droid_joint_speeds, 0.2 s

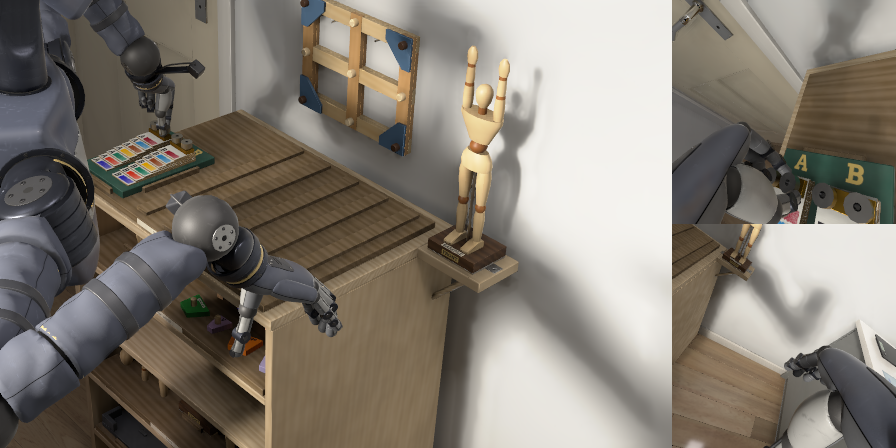R joints 107 108 -82 137 -83 74 -169, 341 -360 257, 0 0 -100, 94 34 0, 96, tips 15 -12 123, 21 106 124, 4 106 125, -13 107 122, -28 104 102. L joints 6 123 -55 126 41 -48 130, 287 581 78, 0 0 -100, -30 -95 0, 7, tips 15 -30 124, 16 -61 125, 6 -44 72, -10 -40 64, -21 -39 58. Torso joints 643. Base. Camera 126 -1454 1109, 21 82 -53, 97 -23 4

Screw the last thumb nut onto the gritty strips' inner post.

[0.00, -0.02, 0.00, 0.00, -0.01, 0.00, 0.02, 0.00, 0.000, 0.000, 0.000, 0.000, 0.000, 0.000, 0.000, 0.000, 0.000, 0.000, 0.000, 0.000, 0.000, 0.000, 0.000, 0.45, 0.18, -0.83, -0.17, -1.51, 1.50, -0.62, 1.00, 0.000, -0.006, -0.001, 0.000, 0.007, -0.004, 0.001, -0.001, -0.013, 0.000, 0.000, -0.013, 0.005, 0.000, -0.012, 0.000, 0.000, 0.000, 0.00]
